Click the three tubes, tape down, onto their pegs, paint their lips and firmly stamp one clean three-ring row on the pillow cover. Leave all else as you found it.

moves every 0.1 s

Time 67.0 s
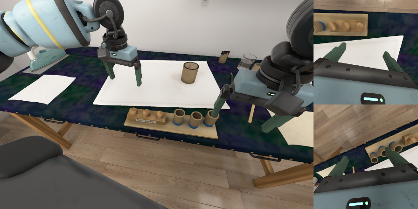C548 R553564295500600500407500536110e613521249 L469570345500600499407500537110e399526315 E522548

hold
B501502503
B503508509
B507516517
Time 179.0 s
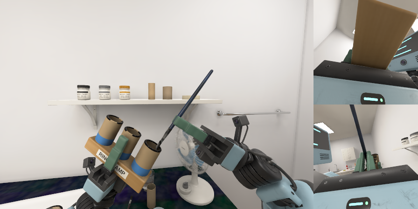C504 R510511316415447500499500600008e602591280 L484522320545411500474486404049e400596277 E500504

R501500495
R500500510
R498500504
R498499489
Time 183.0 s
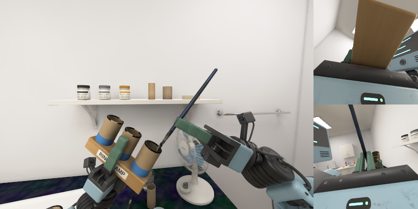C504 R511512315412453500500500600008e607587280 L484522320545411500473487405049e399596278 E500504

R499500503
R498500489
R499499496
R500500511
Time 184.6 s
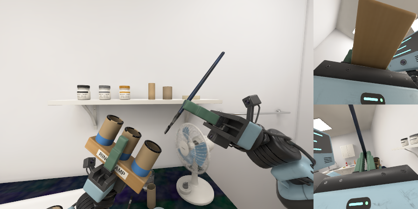C504 R514504316410455500500500600008e609579280 L484522320545411500474487404049e400596278 E500504

R489525503500500492500
R493515505
R496507496
R498503487
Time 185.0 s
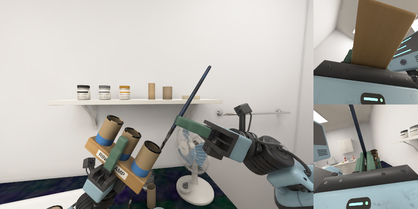C504 R511511316408462500500499600008e610580279 L484523320546411500473486405049e399595277 E500504

R499501497
R499501511e496498504
R499501504
R499501489500501500500
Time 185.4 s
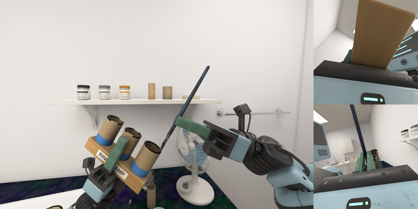C504 R511511316408462500500500600008e610579279 L484523320546411500474486404049e399595277 E500504

R500501495
R500501510
R499502505
R499502490
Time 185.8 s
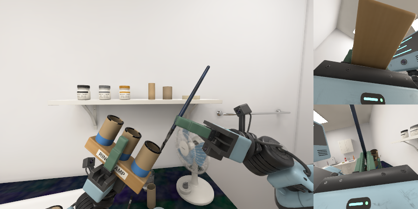C504 R511511316408461500500500600008e610580279 L484523320546411500474486404050e399595277 E500504

R499501496
R499501510
R499502504
R499502490
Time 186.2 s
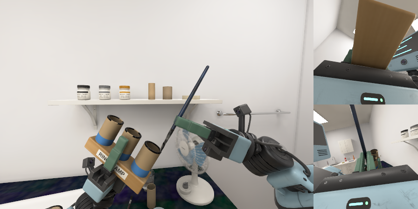C504 R511511316408461500500500600008e610580279 L484523320546411500474486404050e399595277 E500504

R500501496
R499501510
R499502504
R499502490
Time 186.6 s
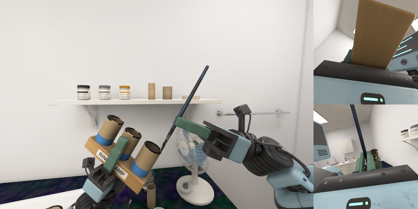C504 R511511316408461500500500600008e610580279 L484523320546411500474486404050e399595277 E500504

R499501496
R499501510
R499502504
R499502490
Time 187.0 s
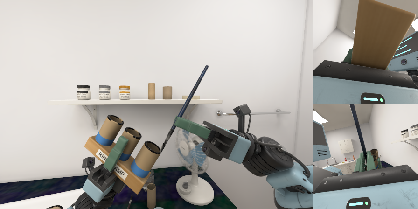C504 R511511316408461500500500600008e610580279 L484523320546411500474486404050e399595277 E500504

R500501496
R499501510
R498502504
R499501489
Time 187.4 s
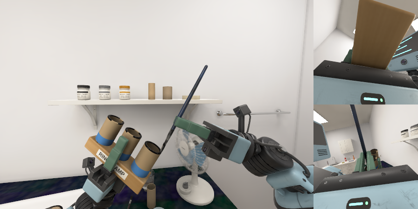C504 R510512316408461500500500600008e610580279 L484523320546411500474486404050e399595277 E500504

R503495490
R507487502
R509477508
R510471505
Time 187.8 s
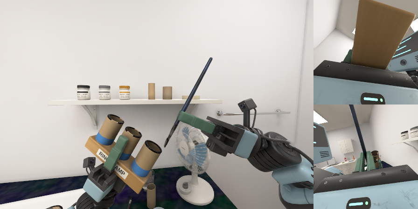C504 R513507315408462500500500600008e611577280 L484522320545411500474487404049e400596278 E500504

R507479501
hold
hold
R500500500
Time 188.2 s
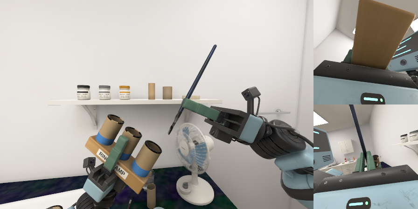C504 R514501316408462500500500600008e611573281 L484522320545411500474487404049e400596278 E500504

E498502
E483518
E457548
E427582
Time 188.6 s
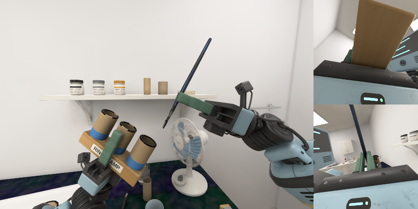C508 R509500316408462494494500600008e608572287 L478521319545411503480487403049e397594271 E496508

E405607
E398616
E407605
E433577
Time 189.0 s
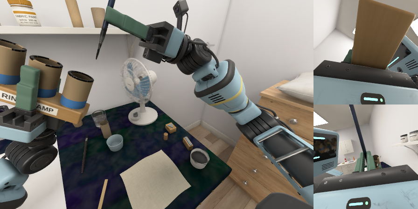C534 R474490314417462459455500589008e576562326 L445511305541411520519487403049e388585229 E473534

hold
hold
hold
hold
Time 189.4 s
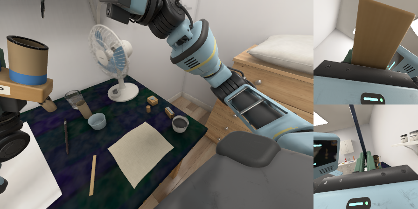C543 R463487312423462449444500583008e563559337 L436508299538411525532487406049e389582216 E466543

hold
hold
hold
R513501509
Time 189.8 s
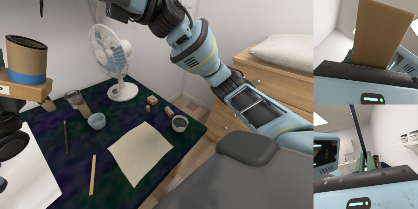C543 R463487312423462448444500583008e563559337 L436508298538411525532487406049e389582216 E466543

R526502518e522503498 L500499499
R537503525 L497498497498505499500
R541503527 L494498494496510497500
R542505528 L490498491494513496500
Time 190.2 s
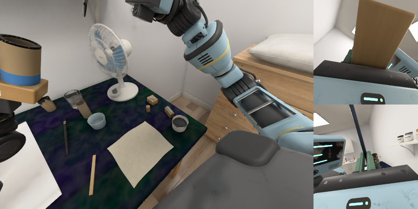C543 R477488321423462449444500583008e575561335 L434508297538411525524483405049e388581214 E466543

R542507528501500499500 L488497490494515496500
R541515526502500496500 L488496489494516496500e489487487
R538525523504501493500 L489497489493516495500e489487486
R532536517506502490500 L488498489493516495500e491490486
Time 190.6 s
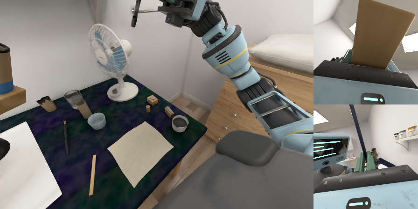C543 R495495332421468448445500584008e589563331 L429507293537411526500473404049e384577208 E466543

R526544512507502487500 L488497489493517495500
R519550507508502485500 L488497490493517496500
R514552503509502484500 L488497490493516496500
R511553501509503484500 L488497489493516496500
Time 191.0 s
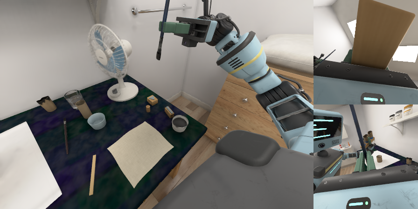C543 R504515336415491449449501586008e602562325 L424506288538411526475464410049e380573202 E466543

R511552501509503484500e525489486 L488497489493516495500
R512552501509502484500e524487486 L488497489494516495500
R513553502508503484500 L488497489494516496500
R513553502508503484500 L488497490493516496500
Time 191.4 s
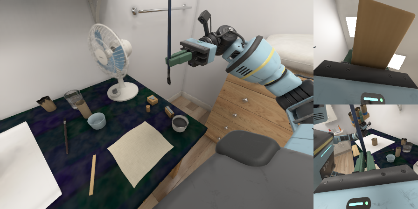C543 R509538337413517453453502588008e613557318 L418505283538411525452458423049e378569196 E466543

R513552502509503484500 L489497489493516495500e495488486
R513552502509502484500 L489497489493516495500
R513552502509503485500 L488496489493516496500
R512552502508503486500 L488497490493516496500
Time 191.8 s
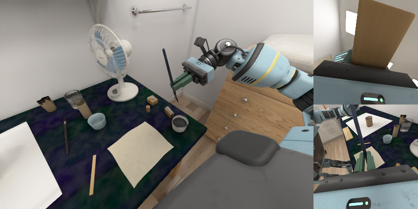C543 R514561338418542461457501590008e619552313 L413505279537411526432455442049e376565190 E466543

R511551502506502488500 L488497489494516495500
R507545501504501493500 L488497490493516495500
R503535500 L489497490493516496500
R501520500 L490497491495514497500
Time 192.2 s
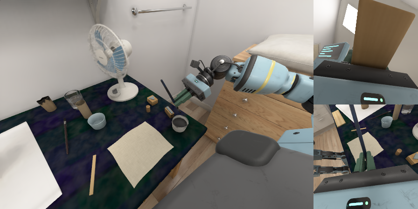C543 R517580338423554466459500591008e621551311 L408504274537411526417455466049e375562184 E466543

L492498493496511497500
R500500500500500499500 L495499496497507498500
hold
hold
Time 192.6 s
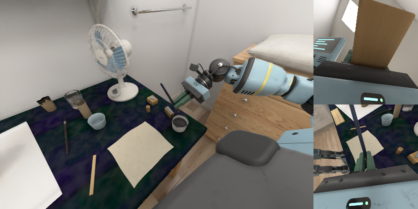C543 R517582338423554466459500591008e621552311 L406503272537411525413457477049e375561182 E466543

hold
hold
hold
L501500500
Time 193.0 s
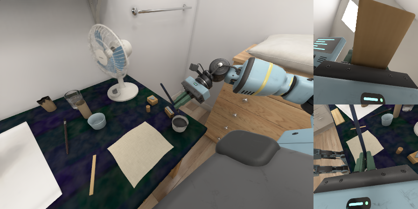C543 R517582338423554466459500591008e621552311 L406503272537411525413457477049e375561182 E466543

hold
hold
hold
R502514501 L501500500500500500510
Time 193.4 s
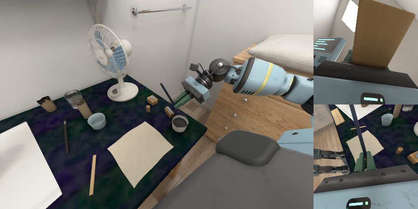C543 R517582338423554466459500591008e621552311 L406504272537411525413457477049e375561182 E466543

R504529503 L501500500500500500504
R502534504
R500531504 L500499501
R499527502
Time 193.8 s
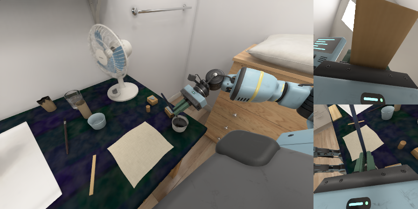C543 R518595340423554466459500591008e620556312 L406504272537411525413457477054e375562182 E466543

R500521500
R501512497
R503503494
R504500492
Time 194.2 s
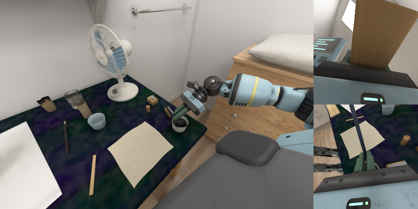C543 R519600339423554466459500591008e620557311 L406504272537411525413457477054e375562182 E466543

R503499493
hold
R501500499
hold
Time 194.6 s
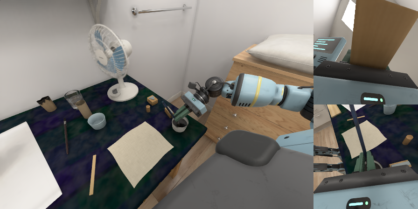C543 R519600337423554466459500591008e622555311 L406504272537411525413457477054e375562182 E466543

hold
R499500503 L500499500500500500460
R497500506 L500499500500500500460
R496500508 L500499500500500500460
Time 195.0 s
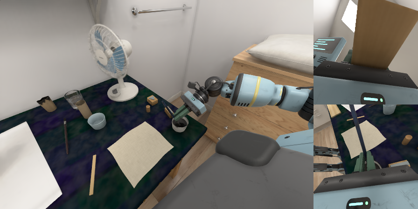C543 R519600338423554466459500591008e621557311 L406504272537411525413457477050e375562182 E466543

R497500507 L501499500500500500490
R499500502 L501499499500500500490
R502500497 L500499500500500500490
R503500494 L500499500
